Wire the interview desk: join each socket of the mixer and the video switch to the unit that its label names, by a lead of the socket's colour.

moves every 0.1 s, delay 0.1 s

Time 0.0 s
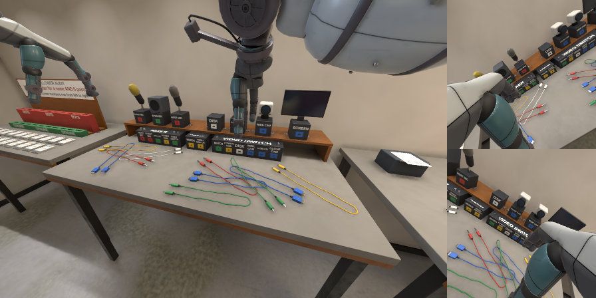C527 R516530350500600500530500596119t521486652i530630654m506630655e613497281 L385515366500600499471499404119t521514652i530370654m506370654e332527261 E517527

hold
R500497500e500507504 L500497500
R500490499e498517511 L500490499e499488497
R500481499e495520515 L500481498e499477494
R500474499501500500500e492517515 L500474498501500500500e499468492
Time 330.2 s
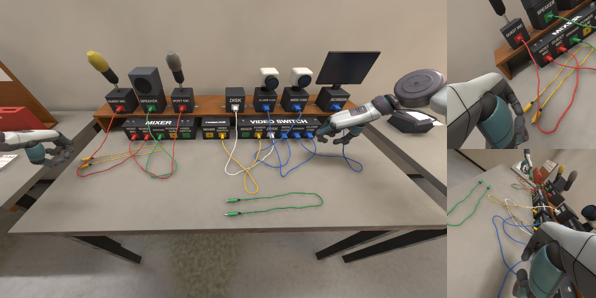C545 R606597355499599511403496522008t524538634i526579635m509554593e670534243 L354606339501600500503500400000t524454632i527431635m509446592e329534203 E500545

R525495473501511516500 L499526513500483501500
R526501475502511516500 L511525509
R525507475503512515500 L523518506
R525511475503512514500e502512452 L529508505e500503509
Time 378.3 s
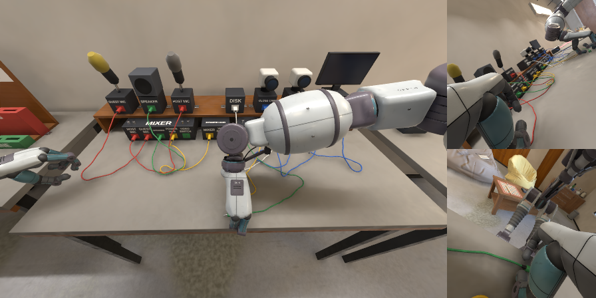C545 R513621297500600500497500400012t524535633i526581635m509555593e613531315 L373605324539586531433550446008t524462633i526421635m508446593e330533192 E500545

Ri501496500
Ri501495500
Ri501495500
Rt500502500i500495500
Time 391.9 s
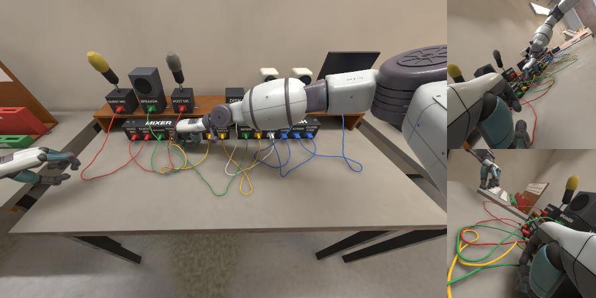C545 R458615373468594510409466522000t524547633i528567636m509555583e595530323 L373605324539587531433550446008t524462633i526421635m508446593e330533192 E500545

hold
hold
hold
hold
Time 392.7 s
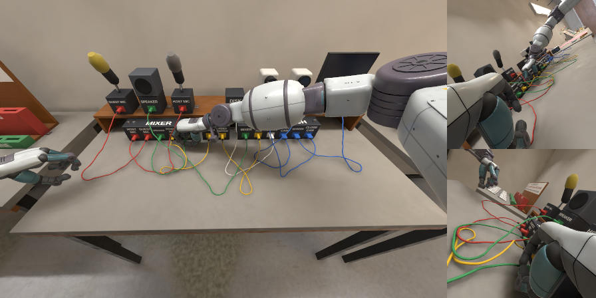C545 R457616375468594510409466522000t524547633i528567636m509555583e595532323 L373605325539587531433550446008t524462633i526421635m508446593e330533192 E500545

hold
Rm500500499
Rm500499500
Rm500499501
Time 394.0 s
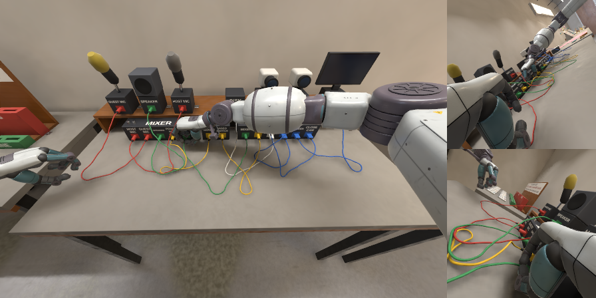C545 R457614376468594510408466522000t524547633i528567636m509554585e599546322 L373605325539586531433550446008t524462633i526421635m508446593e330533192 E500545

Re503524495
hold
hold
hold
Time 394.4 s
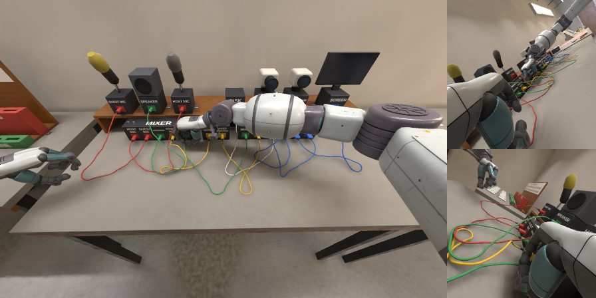C545 R458614376468594510409466522000t524547633i528567636m509554585e600555320 L373605325539586531433550446008t524462633i526421635m508446593e330533192 E500545

hold
R500499501502500500500
R500499501505500500500t501505498i501494497
R500499501506500499500
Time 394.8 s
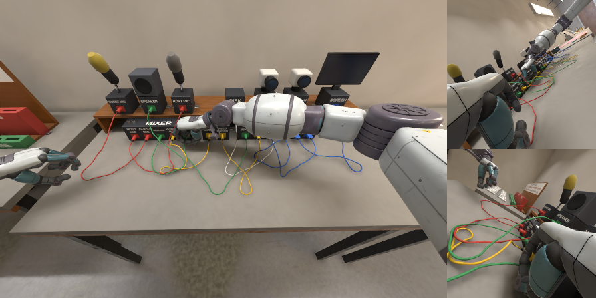C545 R458614376468594511409466522000t524546633i528567636m509554585e601555320 L373605325539586531433550446008t524462633i526421635m508446593e330533192 E500545

R500499501506500499500t501506497i501493496
R500499502506499499500t501507497
R500500502506499499500i501492495
R500499503505500499500t500508497m500500499
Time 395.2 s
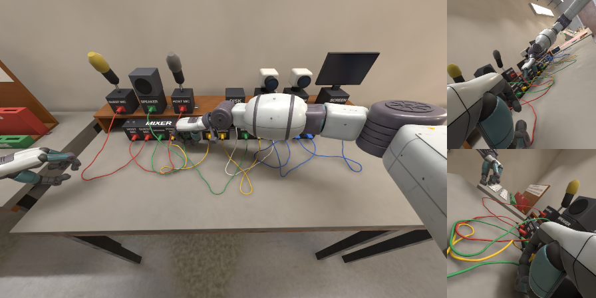C545 R458614376469593519408466518000t525546633i528567637m509554585e601553320 L373605325539586531433550446008t524462633i526421635m508446593e330533192 E500545

R501499504505500500500e500494501
R501498508t501509496i502490494
R502497512502500500500
R502496513t501510495i502489493m500500498
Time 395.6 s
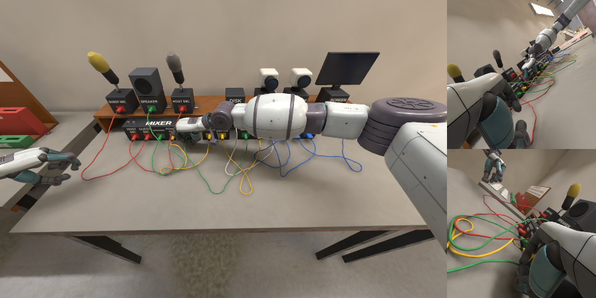C545 R458614378469592523408465516000t525546633i527567637m509554585e601552320 L373605325539586531433550446008t524462633i526421635m508446593e330533192 E500545

R502496512
R500497510t501512495
R499499510t501513494i503488492m500500499
R501501510
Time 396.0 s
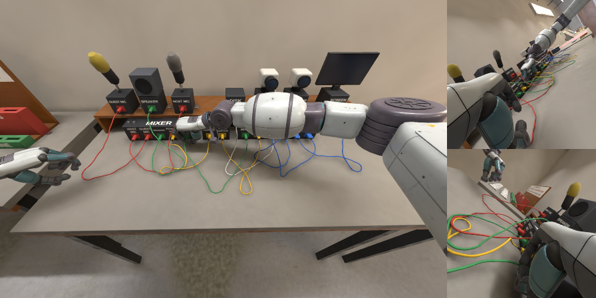C545 R457614379470592523408465516000t525546633i527566636m509555583e600552321 L373605325539586531433550446008t524462633i526421635m508446593e330533192 E500545

R504502510
R506500510t501515493i503487491m500501498
R506498510
R504498510
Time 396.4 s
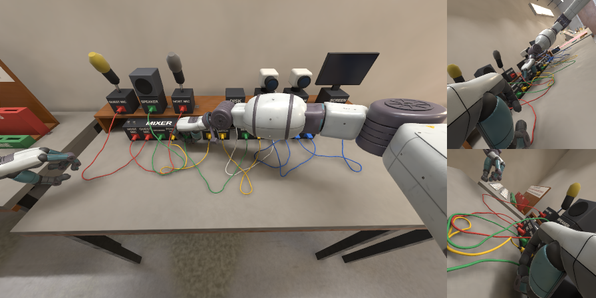C545 R458614379469592524408465516000t525546633i528566636m509555581e601552321 L373605325539586531433550446008t524462633i526421635m508446593e330533192 E500545

R502498510t501516492i503486490m500500499
hold
hold
hold
R501499504i503485490m500500499
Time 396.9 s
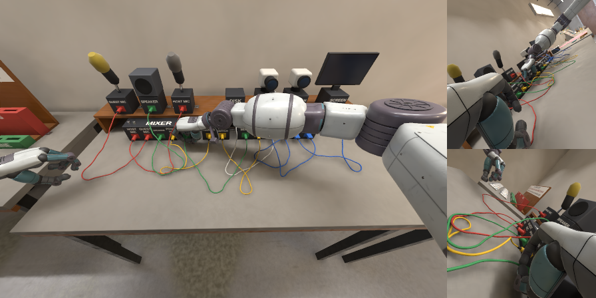C545 R458614379469592524408465516000t525546633i528566636m509555580e601552321 L373605325539586531433550446008t524462633i526421635m508446593e330533192 E500545

R500500499e500494501
R500500498t501511495i502492493m500500502e500495501
Rt500500498i500503497m500499508
Rt500492501i499512499m500499511
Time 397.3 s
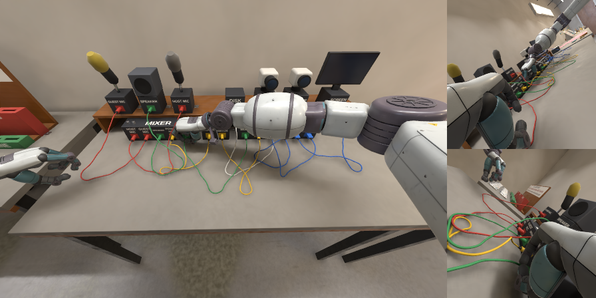C545 R458614378469592524408465516000t525547633i528567636m509555581e601551320 L373605324539587531433550446008t524462633i526421635m508446593e330533192 E500545

Rt499490502i498512500m500500508
Rt499491502i498510501m500500506
Rt500496500i499503500
hold
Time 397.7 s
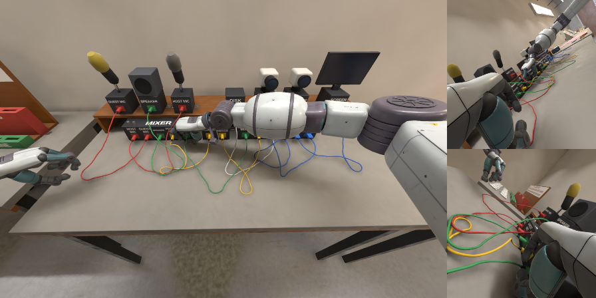C545 R458614378469592524408465516009t524538634i526579636m509554591e601551320 L373604324539586531433550446008t524462633i526421635m508446593e330533192 E500545

R500498499
R500488495
R500478488
R501472476
R502472464e515487494
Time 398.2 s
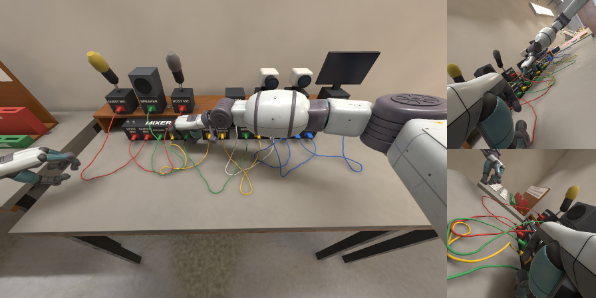C545 R457609376469592524408465516009t524537633i526579635m509554592e602549320 L373605324539586531433550446008t524462633i526421635m508446593e330533192 E500545

R506475454e520491491
R512478451499500500500
R528483458498501501500
R542484470498502501500
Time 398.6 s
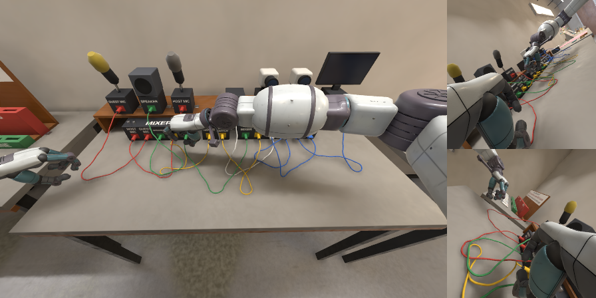C545 R460599360470592525408465517009t524537633i526579635m509554592e610546316 L373605324539586531433550446008t524462633i526421635m508446593e330533192 E500545

R554488481498503502500e552492466
R557489487498503502500e551489463
R559490491498504502500e550489459
R558491493498504501500e548488457
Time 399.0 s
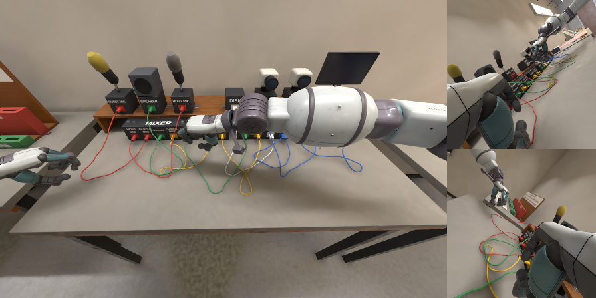C545 R479594350468592524410463521009t524537633i526579635m509554592e629544304 L373605324539586531433550446008t524462633i526421635m508446593e330533192 E500545

R558491493499504501500e546487454
R559491493498503502500e542486452
R559491493498503502500e540490449
R559490494498504502500e537492447
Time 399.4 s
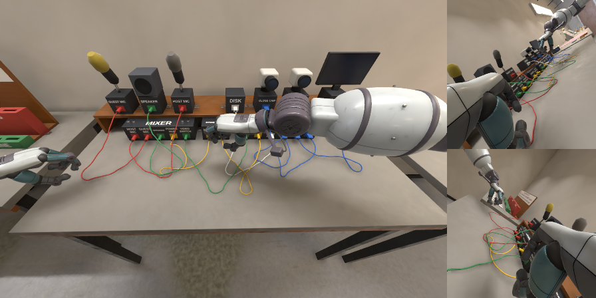C545 R502590347467591525412461526009t524537633i526579635m509554592e648540286 L373605324539586531433550446008t524462633i526421635m508446593e330533192 E500545

R558492493499504502500e534496445
R559493493499504502500
R559495493499504502500
R560498493498504502500
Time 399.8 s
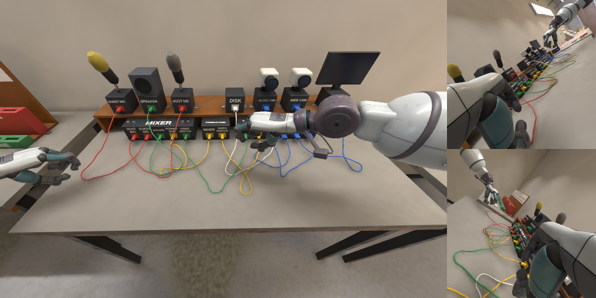C545 R522586344466590525414459531009t524537633i526579635m509554592e662538263 L373605324539586531433550446008t524462633i526421635m508446593e330533192 E500545

R560501493498504502500
R560503493498504502500
R559506493499504501500
R559509493499503502500
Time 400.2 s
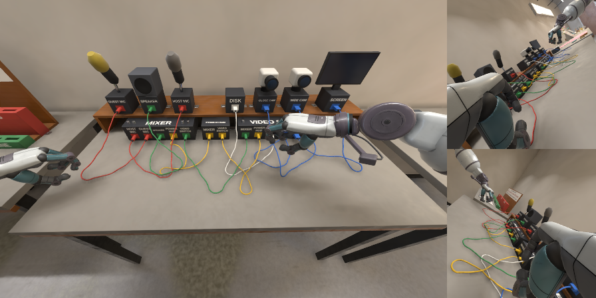C545 R549586340464590526418456537009t524537633i526579635m509554592e670540240 L373604324539586531433550446008t524462633i526421635m508446593e330533192 E500545

R558511493499503502500
R558513493499504502500
R557514492499504501500
R557515492499504502500
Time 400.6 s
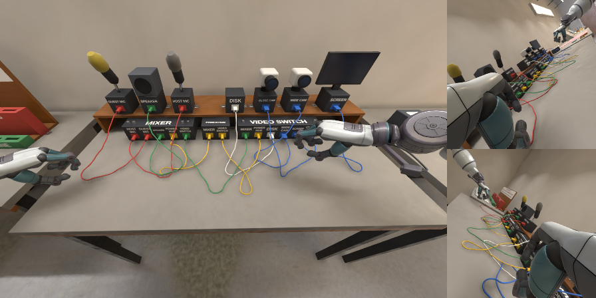C545 R572590337463589527421454541009t524537633i526579635m509554592e674538221 L373604324539586531433550446008t524462633i526421635m508446593e330533192 E500545

R557515493499504502500e501497467 Le499500500
R557515493499504502500e500499470
R557515493499504502500e500500474
R557516492499504501500
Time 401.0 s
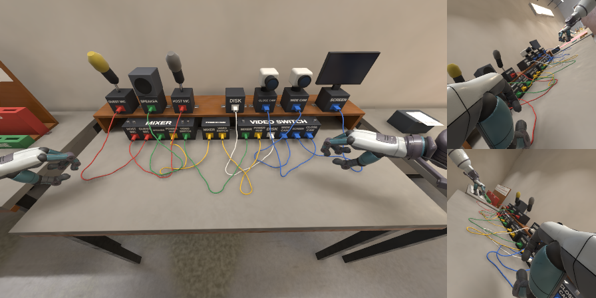C545 R592595334461588528425452545009t524537633i526579635m509554592e674537207 L373604324539586531433550446008t524462633i526421635m508446593e330533192 E500545

R557515492499504501500
R555515492499504501500
R548513493499503502500
R537510495499502501500
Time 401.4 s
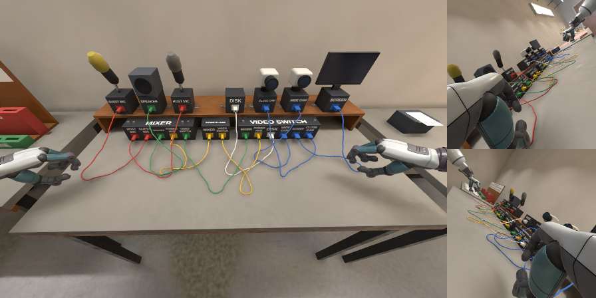C545 R617601331461587530429451550009t524537633i526579635m509554592e674536199 L373605324539586531433550446008t524462633i526421635m508446593e330533192 E500545

R521505498
hold
R500500500
hold
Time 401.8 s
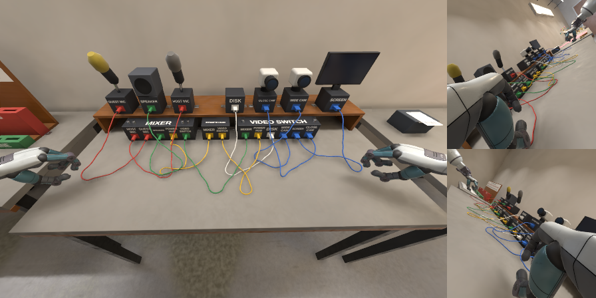C545 R627604329460587530431450552009t524537633i526579635m509554592e673536197 L373605324539587531433550446008t524462633i526421635m508446593e330533192 E500545

hold
hold
hold
hold
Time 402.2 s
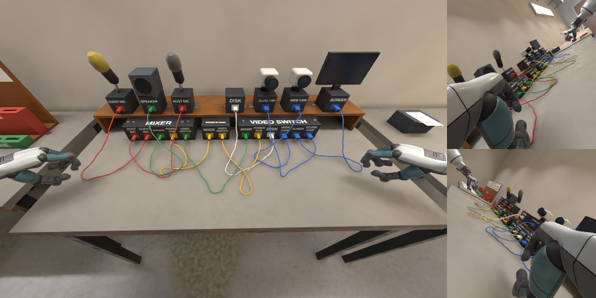C545 R628604329460587530430450552009t524537633i526579635m509554592e673536197 L373605324539586531433550446008t524462633i526421635m508446593e330533192 E500545

hold
hold
hold
hold
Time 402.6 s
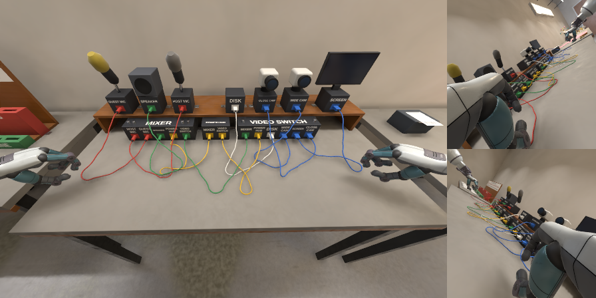C545 R627604329460587530430450552009t524537633i526579635m509554592e673536197 L373605324539587531433550446008t524462633i526421635m508446593e330533192 E500545

done
